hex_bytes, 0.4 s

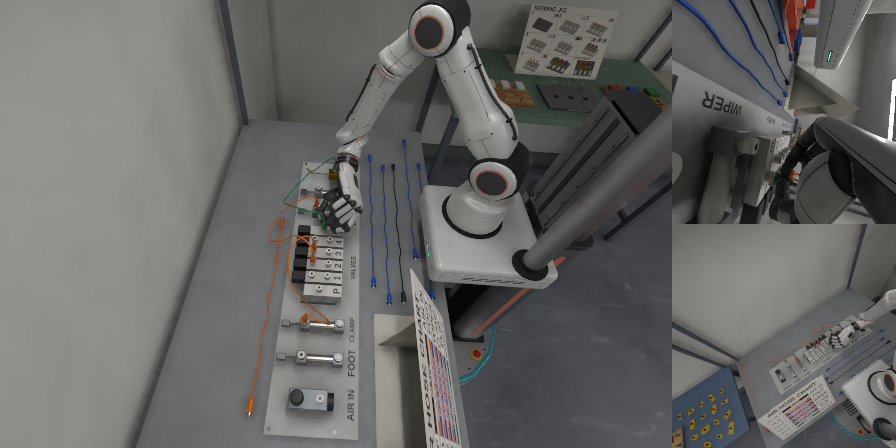R 10 828 602, -66 53 -53, 61 -3 -79, 0, tips 25 51 155, 26 78 157, 9 64 89, -14 62 79, -31 59 72. Base. Camera 903, 5 80 59, 100 -6 0

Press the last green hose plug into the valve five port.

79E7FC715800800800FAA7F07558457E18A484B800800800800800800800800800800800800
